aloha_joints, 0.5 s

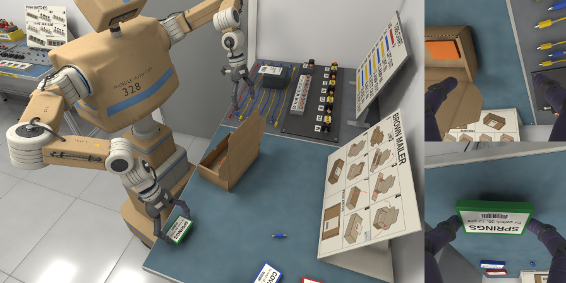R joints 102 45 -118 98 -51 -14 46, 515 -322 886, 44 4 -90, -9 100 0, 79, tips 0 -49 146, 0 46 146. L joints 121 33 -108 111 -68 7 78, 445 197 1020, 30 -14 -94, 4 99 -13, 97, tips 0 57 146, 0 -56 147. Torso joints 492. Base. Camera 895 -563 1643, -47 55 -69, 81 59 -8
[2.114, 0.581, -1.877, 1.936, -1.195, 0.124, 1.354, 0.77, 0.000, 0.057, 0.146, 0.000, -0.056, 0.147, 1.787, 0.780, -2.062, 1.702, -0.888, -0.243, 0.794, 0.63, 0.000, -0.049, 0.146, 0.000, 0.046, 0.146, 0.492, 0.000, 0.000, 0.000]

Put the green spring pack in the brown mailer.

[2.114, 0.581, -1.877, 1.935, -1.195, 0.125, 1.353, 0.77, 0.000, 0.057, 0.146, 0.000, -0.057, 0.146, 1.996, 0.737, -1.937, 1.792, -1.152, -0.111, 0.963, 0.51, 0.000, -0.034, 0.146, 0.000, 0.022, 0.143, 0.492, 0.000, 0.000, 0.000]
